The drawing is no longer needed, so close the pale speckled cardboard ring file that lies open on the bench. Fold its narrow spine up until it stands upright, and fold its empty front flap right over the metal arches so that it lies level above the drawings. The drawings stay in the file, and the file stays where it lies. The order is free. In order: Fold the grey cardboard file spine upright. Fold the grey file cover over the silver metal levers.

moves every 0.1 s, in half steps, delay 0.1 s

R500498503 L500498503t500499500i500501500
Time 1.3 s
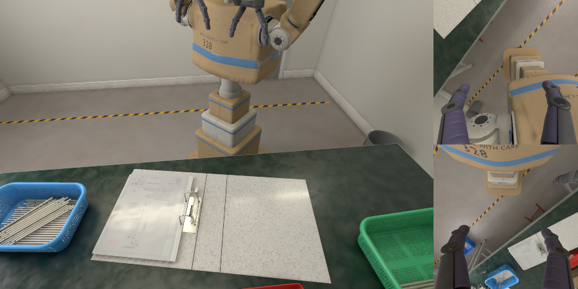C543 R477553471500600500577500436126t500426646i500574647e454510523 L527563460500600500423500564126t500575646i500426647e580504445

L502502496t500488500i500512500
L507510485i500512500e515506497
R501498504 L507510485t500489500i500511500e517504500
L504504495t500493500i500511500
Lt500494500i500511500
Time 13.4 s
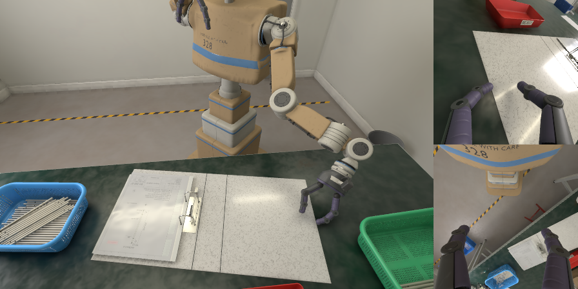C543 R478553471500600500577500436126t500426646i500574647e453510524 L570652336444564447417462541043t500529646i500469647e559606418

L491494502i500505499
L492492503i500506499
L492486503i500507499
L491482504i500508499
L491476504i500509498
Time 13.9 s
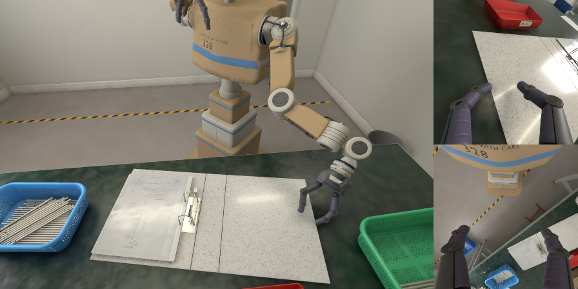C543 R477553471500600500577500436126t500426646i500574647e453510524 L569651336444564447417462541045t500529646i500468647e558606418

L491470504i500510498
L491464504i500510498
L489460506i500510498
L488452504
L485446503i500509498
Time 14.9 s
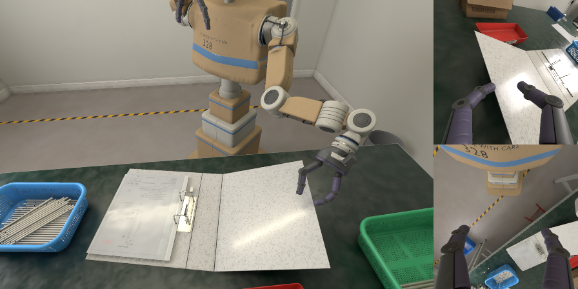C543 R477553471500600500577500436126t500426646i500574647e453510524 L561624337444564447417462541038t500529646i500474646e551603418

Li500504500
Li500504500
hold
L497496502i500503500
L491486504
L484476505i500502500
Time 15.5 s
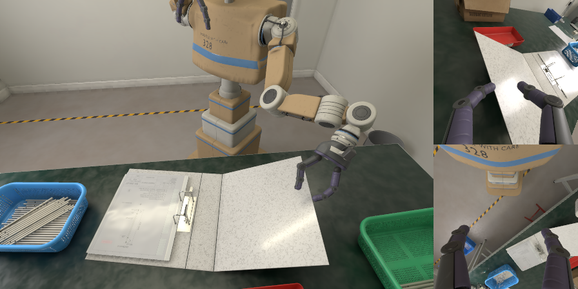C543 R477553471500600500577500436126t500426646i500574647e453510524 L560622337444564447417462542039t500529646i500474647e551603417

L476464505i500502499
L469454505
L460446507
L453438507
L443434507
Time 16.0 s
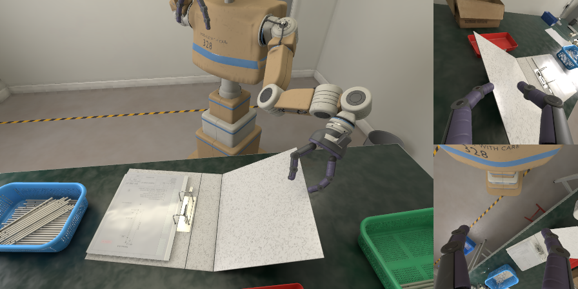C543 R477553471500600500577500436126t500426646i500574647e453510524 L552611337444564447417462541041t500529646i500471646e549601417

L436432508
L430438510
L426440510
L418446511
L414450511
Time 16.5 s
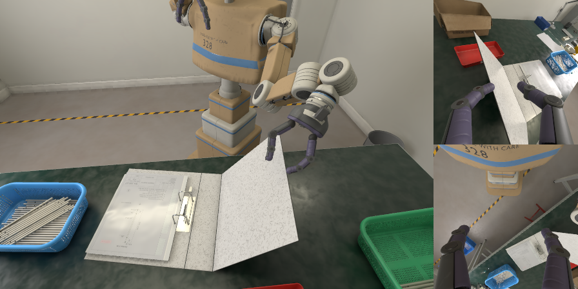C543 R477553471500600500577500436126t500426646i500574647e453510524 L535594339445564447417463541040t500529646i500472646e544597417

L411458511i500503501
L410464512
L405470513i500501501
L408476513
L415482513i500498501
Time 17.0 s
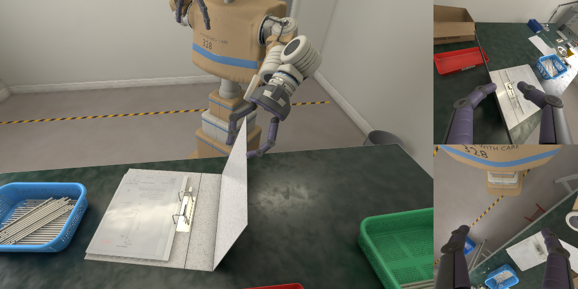C543 R477553471500600500577500436126t500426646i500574647e454510524 L511584341444564447417463542036t500529646i500476646e536593418

L424488511i500497501
L437492509
L449494508i500496501
L465496506i500496501
L479494505i500496501
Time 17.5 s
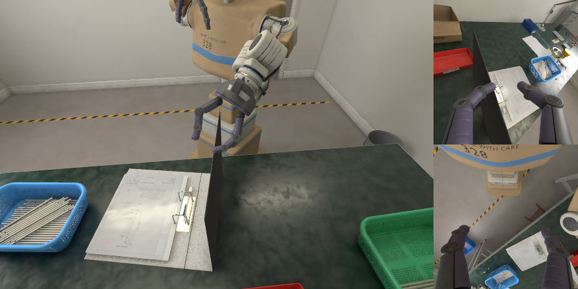C543 R477553471500600500577500436126t500426646i500574647e454510524 L493582343444564447417462542038t500529646i500474647e528590421

L489486506
L496476505i500498500
L503470510495504496500i500500499
L510474517488506491500i500501499
L522492526483508487500
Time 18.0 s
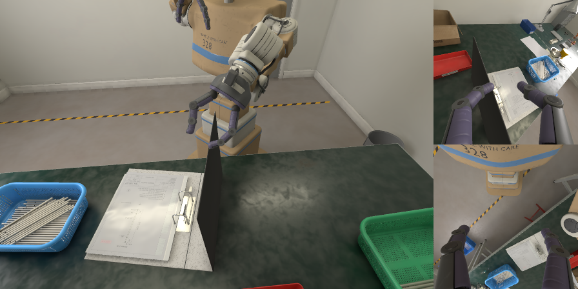C543 R477553471500600500577500436126t500426646i500574647e454510524 L492577344445563446417466545041t500529646i500471647e528588420

L529514533479510485500
L523542541477510482500
L509560546476512481500
L499558543479512481500
L496544535481510484500
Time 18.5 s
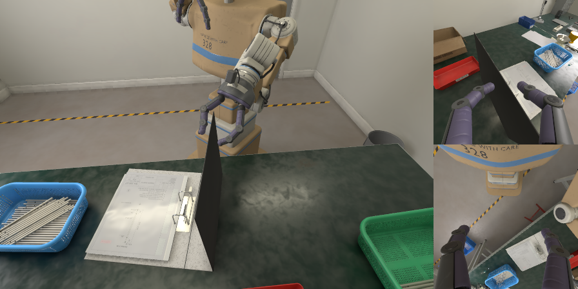C543 R477553471500600500577500436126t500426646i500574647e454510524 L496587353449560439419488557040t500529646i500472647e532603426

L497522522488506491500
L497504510
hold
hold
L503500530499500498500
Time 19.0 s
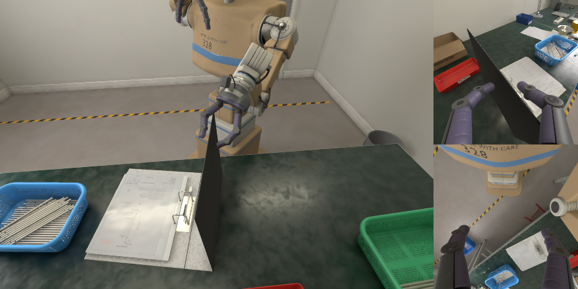C543 R477553471500600500577500436126t500426646i500574647e454510524 L496591357450559436420497560040t500529646i500472647e534611431

L502506560496498498500
L498520578492498499500
L486536582490498500500
L462550560488504494500
L441558534486510488500
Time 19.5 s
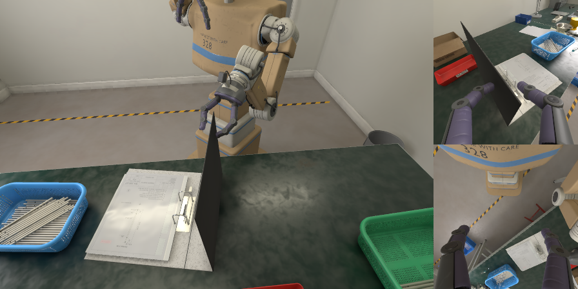C543 R478553471500600500577500436126t500426646i500574647e454510524 L494598373452555432419502559040t500529646i500472647e545621435

L427554516483514483500
L426546510480518480500
L430542510481522477500i500501500
L433540510481522477500
L433534510479520478500
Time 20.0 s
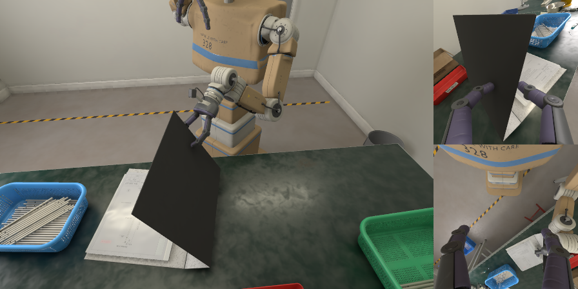C543 R477553471500600500577500436126t500426646i500574647e454510524 L475612376452553430432527568041t500529646i500472647e551624437

L432532508478520477500
L430534510479520475500
L431536511479520475500
L436540510478520477500
L443546507479520475500
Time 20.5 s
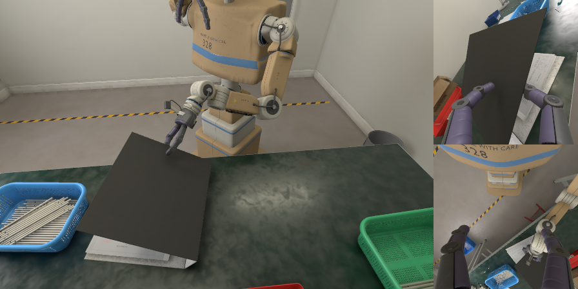C543 R477553471500600500577500436126t500426646i500574647e454510524 L455625377451550428456557569041t500529646i500472647e546618431

L449554508479520475500e473486497
L454556509481520477500t500499499e474486499
L463552507482516479500e477490502
L475542506485514483500t500498499
L485530506489510488500
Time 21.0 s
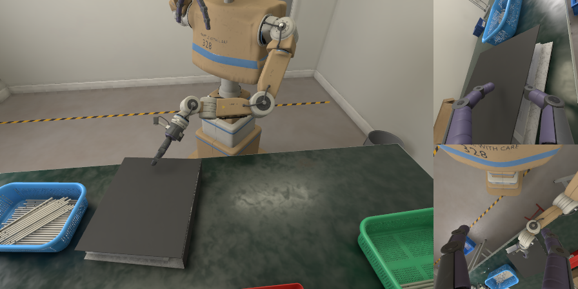C543 R477553471500600500577500436126t500426646i500574647e454510524 L444639378450548428479574564041t500529646i500472647e541615430

L489520506492506493500t500498500
L495508504496504495500t500500501
hold
L501496502t500501500
hold
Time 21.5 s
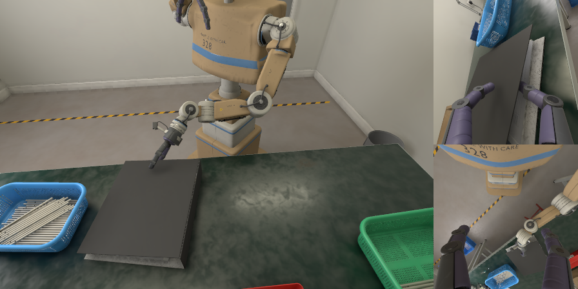C543 R477553471500600500577500436126t500426646i500574647e454510524 L442643379449547428485578561040t500528646i500472647e539615431

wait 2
L503498520t500507500i500492500
L503496540
L504492562t500506500
L505488578i500497500
L506478582
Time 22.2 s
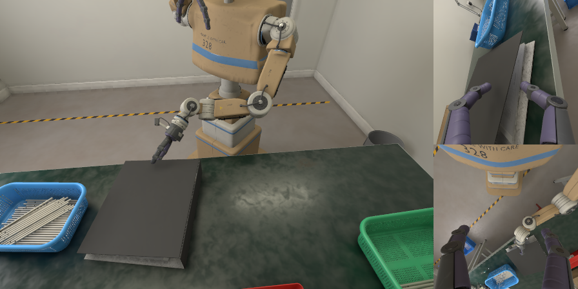C543 R477553471500600500577500436126t500426646i500574647e454510524 L443643387449547428486578561053t500535646i500465647e539615431

L507468580
L505464561
L505466544
L502478523
hold
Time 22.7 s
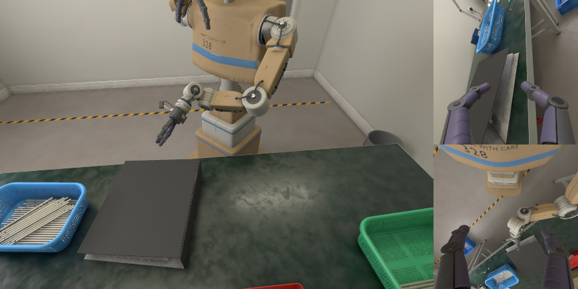C543 R477553471500600500577500436126t500426646i500574647e454510524 L445636404449547428486578561055t500536646i500465647e535609428

hold
hold
hold
hold
hold
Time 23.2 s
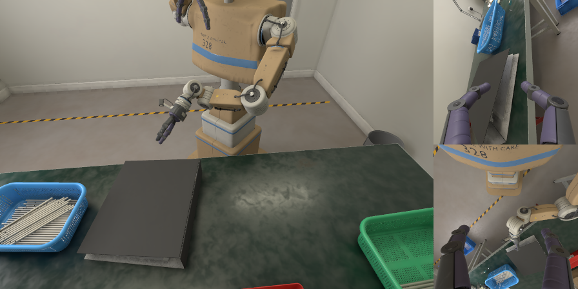C543 R477553471500600500577500436126t500426646i500574647e454510524 L444635405449547428485578561055t500536646i500465647e534608428

hold
hold
hold
hold
hold
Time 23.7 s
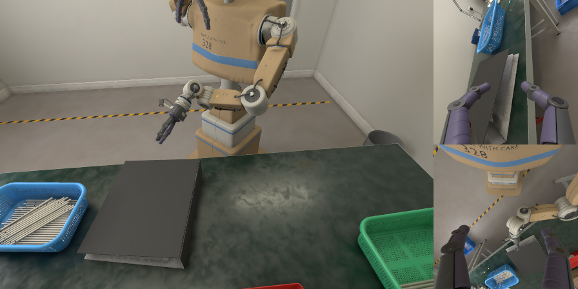C543 R477553471500600500577500436126t500426646i500574647e454510524 L444635405449547428485578561055t500536646i500465647e534608428

done
